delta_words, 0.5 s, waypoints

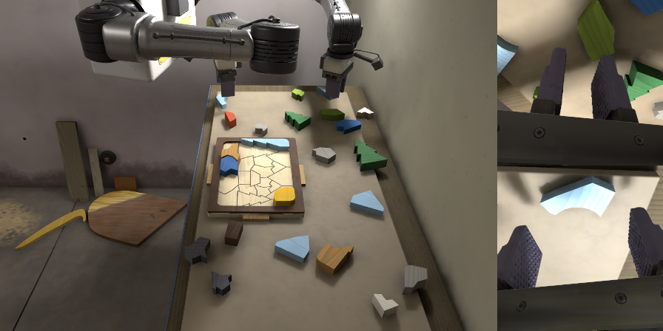R -70 580 1145, 0 100 0, -20 0 98, 82. L 240 559 1076, 0 100 0, -52 0 -86, 27. Base. Camera 653, 0 61 79, 100 0 0

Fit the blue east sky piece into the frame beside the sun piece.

R left 30 down 28 near 6 cw 3 B500500500
